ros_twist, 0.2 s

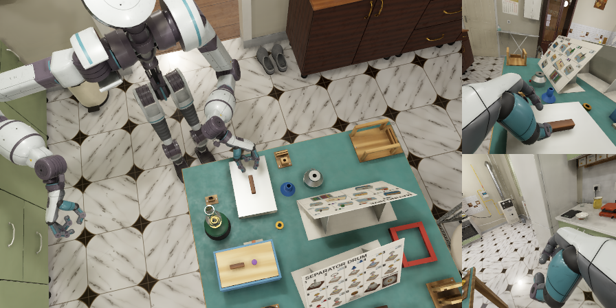R 509 -551 337, 65 30 -70, 41 -91 0, 11, tips 24 36 133, 26 81 136, 9 54 93. L 543 181 107, 63 -16 -76, -29 -96 -4, 13, tips 30 -31 153, 30 -86 155, 7 -43 95. Base. Camera 1079 -92 1661, -37 14 -92, 48 87 -7

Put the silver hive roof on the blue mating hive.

right_twist: {linear: {x: 0.000, y: 0.000, z: 0.000}, angular: {x: 0.00, y: 0.00, z: 0.00}}
right_gripper: {position: 0.011}
right_thumb: {thumb_x: 0.000, thumb_y: 0.000, thumb_z: 0.000}
right_index: {index_x: 0.000, index_y: 0.000, index_z: 0.000}
right_middle: {middle_x: 0.000, middle_y: 0.000, middle_z: 0.000}
left_twist: {linear: {x: 0.039, y: -0.010, z: -0.022}, angular: {x: -0.01, y: 0.02, z: 0.00}}
left_gripper: {position: 0.013}
left_thumb: {thumb_x: 0.000, thumb_y: 0.000, thumb_z: 0.000}
left_index: {index_x: 0.000, index_y: 0.000, index_z: 0.000}
left_middle: {middle_x: 0.000, middle_y: 0.000, middle_z: 0.000}
cmd_vel: {linear: {x: 0.000, y: 0.000}, angular: {z: 0.00}}
